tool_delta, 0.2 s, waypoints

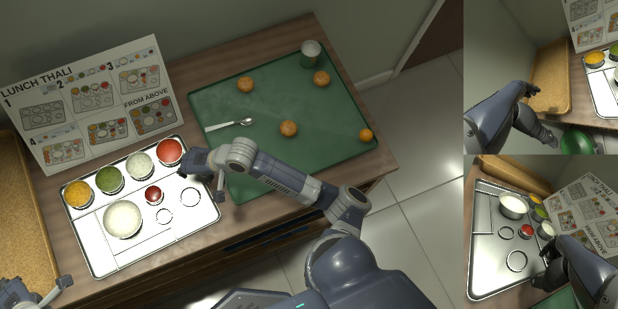R -100 1307 406, -5 100 -4, -97 -4 25, 28, tips 15 17 124, 15 77 126, 6 43 73, -10 40 66, -21 39 59. L -445 1170 82, 0 100 0, 80 0 -60, 96, tips 15 12 123, 21 -106 124, 4 -106 125, -13 -107 122, -28 -104 102. Base. Camera 1369, 0 94 34, 100 0 0

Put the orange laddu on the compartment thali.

R472454495500505505503t500498500i500502500m500500501r500500501l500500500 L500500500 B500500500
